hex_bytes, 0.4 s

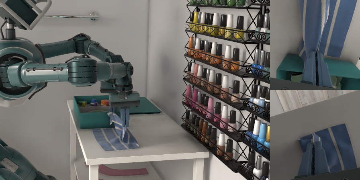R -27 466 1594, 6 100 1, -98 6 -18, 2. L -89 470 1837, -3 100 -2, -99 -3 -16, 2. Base. Camera 1273, 0 20 98, 100 -2 0

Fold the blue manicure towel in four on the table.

7F6AA096D91A7E4802FF28019B49967827FD7F8F9F800800800
